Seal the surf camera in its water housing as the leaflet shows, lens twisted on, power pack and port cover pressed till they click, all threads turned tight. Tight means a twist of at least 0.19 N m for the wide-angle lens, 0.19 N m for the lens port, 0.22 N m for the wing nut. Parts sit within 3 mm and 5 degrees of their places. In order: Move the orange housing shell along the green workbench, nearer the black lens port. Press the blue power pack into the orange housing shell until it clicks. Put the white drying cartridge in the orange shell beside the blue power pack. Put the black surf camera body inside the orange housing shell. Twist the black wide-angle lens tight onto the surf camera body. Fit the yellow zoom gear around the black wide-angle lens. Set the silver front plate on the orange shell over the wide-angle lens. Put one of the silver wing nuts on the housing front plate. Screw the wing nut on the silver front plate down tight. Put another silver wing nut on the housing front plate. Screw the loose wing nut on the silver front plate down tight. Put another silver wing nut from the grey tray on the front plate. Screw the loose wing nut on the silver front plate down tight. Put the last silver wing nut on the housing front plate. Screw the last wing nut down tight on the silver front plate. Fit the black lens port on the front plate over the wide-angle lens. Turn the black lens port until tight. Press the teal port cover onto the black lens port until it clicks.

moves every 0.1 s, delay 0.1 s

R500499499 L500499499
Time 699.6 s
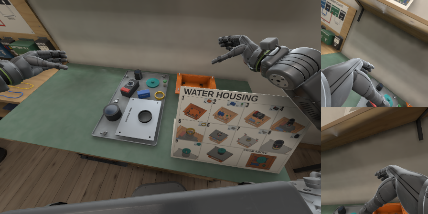C552 R548548350425545548538470588081t513490603i518589604m503590605r489590602l476588586e621573264 L419552340582532547551497414081t513510603i518411604m503411605r489410602l476412586e375578238 E495552

R500497499 L500497499
R500491499e500492500 L500491499e500492500
R501483499e500483499 L500483499e500483500
R501475498e500476500 L500475498e500475500
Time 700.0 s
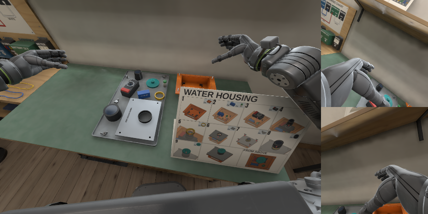C552 R548548350425546548538470588081t513490603i518589604m503590605r489590602l476588586e621574264 L419551340582532547551497414081t513510603i518411604m503411605r489410602l476412586e375579238 E495552

R501469498e500473503 L501469498e499471502
R500470499e500473503 L501470498e499472502
R500473499e500474502 L500473499e500474501
R500475499e500476500 L500475499e500476500
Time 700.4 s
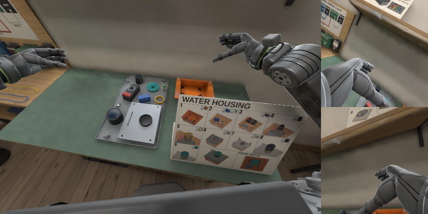C552 R548547350425546548538470588081t513490603i518589604m503590605r489590602l476588586e621574264 L419550340582532547551497414081t513510603i518411604m503411605r489410602l476412586e374578238 E495552

R500475498e500476500 L500475499e500476500
R500476498e500477500 L500475499e500476500
R500478499e500478499 L500478499e501478500
R501484499e499482498 L500484499e502483499
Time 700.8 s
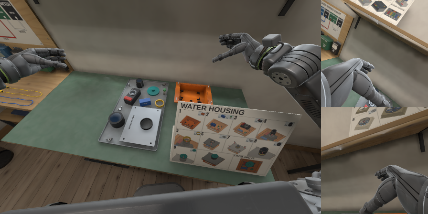C552 R548547350425546548538470588081t513490603i518589604m503590605r489590602l476588586e621573264 L419550340582532547551497414081t513510603i518411604m503411605r489410602l476412586e374578238 E495552

Re500490498 Le501491499
hold
hold
R500499499
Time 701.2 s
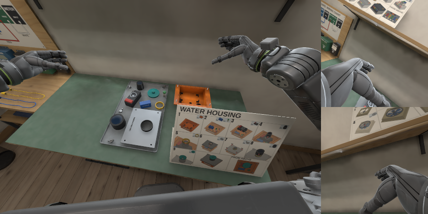C552 R548548350425545548538470588081t513490603i518589604m503590605r489590602l476588586e621573263 L419551340582532547550497414081t513510603i518411604m503411605r489410602l476412586e375578238 E495552

hold
hold
B500498499
B499489496
B498475492
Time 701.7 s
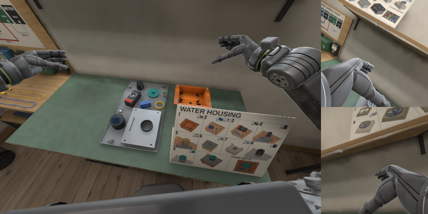C552 R548548350425546548538470588081t513490603i518589604m503590605r489590602l476588586e621573264 L419551340582532547551497414081t513510603i518411604m503411605r489410602l476412586e375578238 E495552

B497461488
B496451484
B495446482
L502499498 B494445482
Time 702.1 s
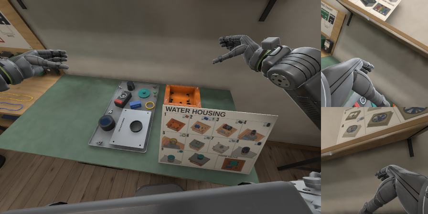C552 R549548350425546548538470588081t513490603i518589604m503590605r489590602l476588586e622573263 L420551340582532547550497414081t513510603i518411604m503411605r489410602l476412586e376578238 E495552

B495448483
B496455485
B497466489
B498480494
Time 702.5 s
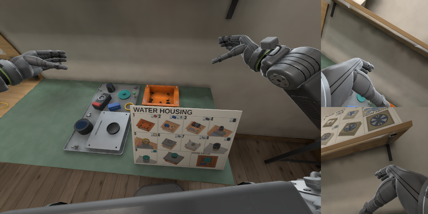C552 R548548350425545548538470588081t513490603i518589604m503590605r489590602l476588586e620573264 L418551340582532547551498414081t513510603i518411604m503411605r489410602l476412586e374578238 E495552

hold
hold
hold
hold
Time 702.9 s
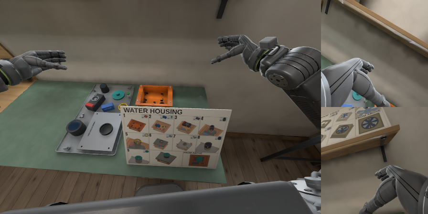C552 R547548350425546548538470588081t513490603i518589604m503590605r489590602l476588586e620573264 L418551340582532547551497414081t513510603i518411604m503411605r489410602l476412586e374578237 E495552

hold
hold
hold
hold
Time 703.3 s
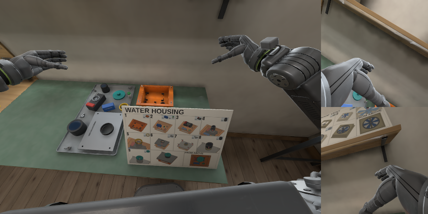C552 R548548350425545548538470588081t513490603i518589604m503590605r489590602l476588586e620573264 L419551340582532547551498414081t513510603i518411604m503411605r489410602l476412586e374578238 E495552

hold
hold
hold
hold
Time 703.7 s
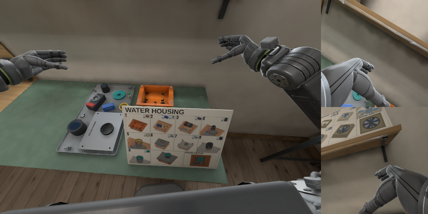C552 R548548350425546548538470588081t513490603i518589604m503590605r489590602l476588586e621573264 L419551340582532547551497414081t513510603i518411604m503411605r489410602l476412586e375578238 E495552

hold
Li501500500r500513501l500504502
Li502500500m501500500r500537494l502524506
Lm502500500r502553471l505549493
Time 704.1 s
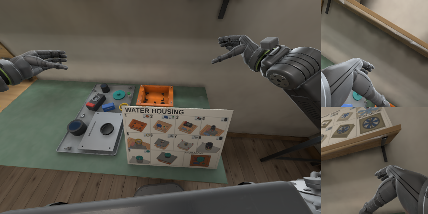C552 R548548350425546548538470588081t513490603i518589604m503590605r489590602l476588586e621573264 L419551340582532547551497414081t513510603i518411604m503411605r489417603l476415587e375578238 E495552

Lr502542456l506551470
Lr502521463l504531460
hold
Ll500500489
